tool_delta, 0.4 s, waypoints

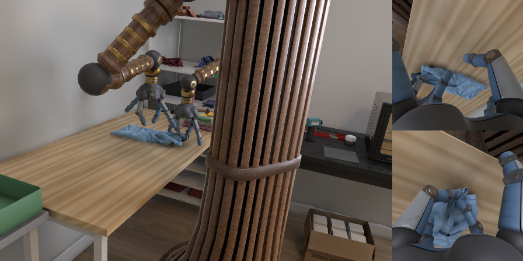R -7 599 1687, 0 100 0, -71 0 -70, 0, tips 0 -13 175, 116 0 177, -1 7 172, -115 0 177. L -174 478 1514, -1 100 0, -58 0 -81, 42, tips 0 31 179, 146 0 157, 0 -30 179, -146 0 157. Base. Camera 1427, 3 32 95, 100 -9 0

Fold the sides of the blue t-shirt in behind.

R500499506500500500499t500504498i513500493m501497498r486500493 L500500500500500500501i500500500m500500500r500500500 B500500500
